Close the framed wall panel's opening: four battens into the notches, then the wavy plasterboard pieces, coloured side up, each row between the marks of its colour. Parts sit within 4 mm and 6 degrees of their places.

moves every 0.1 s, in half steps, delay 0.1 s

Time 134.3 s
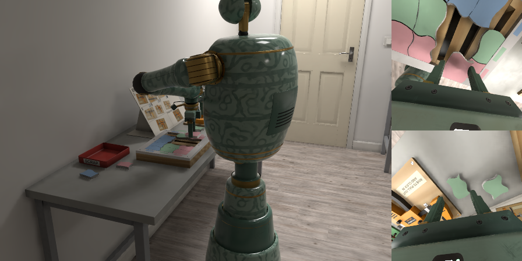C520 R495662755501600500431501427062e561613726 L488662678501600501517499598055e441586627

R501524499 L500518500
R500518500 L501512499
R500514500 L501506499
R501510499
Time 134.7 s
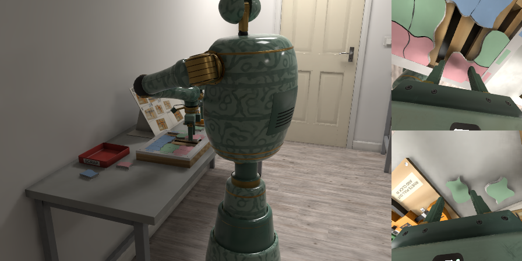C520 R495667754501600500431501427062e561614725 L488665678501600500517499598055e442588627

hold
R500500500
hold
hold
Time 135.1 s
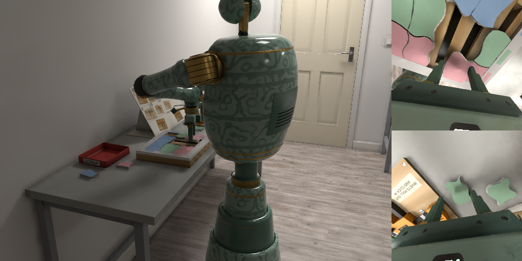C520 R495668754501600500431501427062e561615724 L487665678501600501517499598055e442588627

hold
hold
hold
R500500497 L500500497
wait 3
R492510500500498500500 L503500500
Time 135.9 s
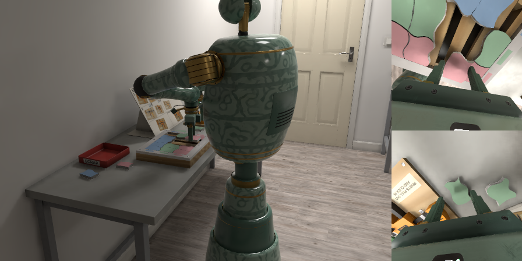C520 R495668754501600500431501427062e561615724 L487665678501600500517499598055e442588627

R484524502 L503502500500502500500
R486532500500498500500 L501506499
R492532500 L500508500
R496526502 L500508500
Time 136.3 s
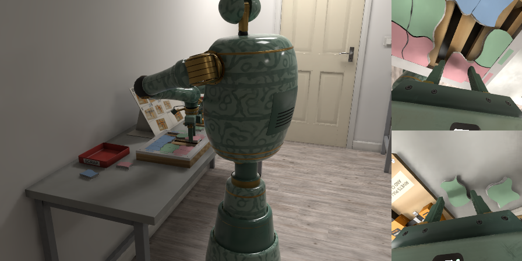C520 R492675754501600500432501426062e557615723 L488667678501600500518499598055e442589627

R499518501 L500508500
R500512500 L504506501
R501508499 L506506503
R501504499
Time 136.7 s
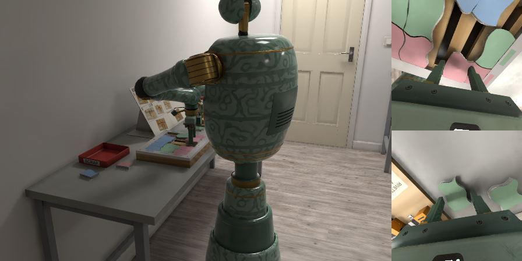C520 R492678755501600500432501426062e556615722 L488668678501600500518499598055e443590628

hold
hold
R500500500500500500460 L501498499500500500514
R500500500500500500460
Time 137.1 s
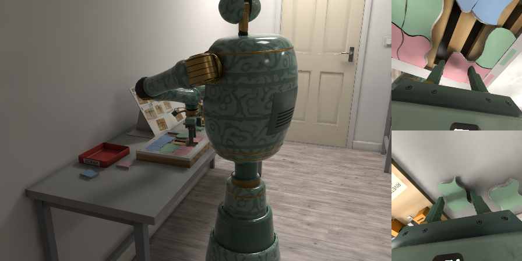C520 R492678755501600500432501426049e556615722 L488669678501600500518499598059e443590628

R501498499500500500460
R501498499500498500490 L500500500
R500496500500500500490 L500496500
R500480500500500500490 L499482499
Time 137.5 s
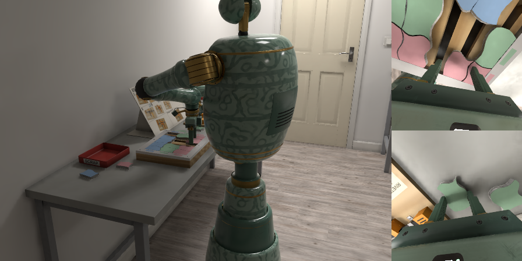C520 R492678755501600500433501426049e556615722 L488668678501600500518499598069e443590628

R500462497500502500500 L493466496
R498442487500510500500 L477460486
R495430476500524500500 L460466476500502500500
R488432455500548500500 L445476467
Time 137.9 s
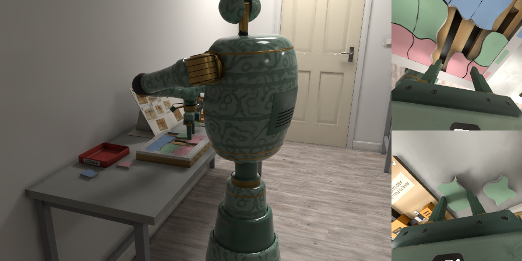C520 R492667752501600500427501432049e558614724 L484661676501600501519499598069e438585624

R483444437500572500500 L441486463500502500500
R481460427501582501500 L440492465500504500500
R481478424500584500500 L441496466
R484490424499584501500 L440498465499504501500
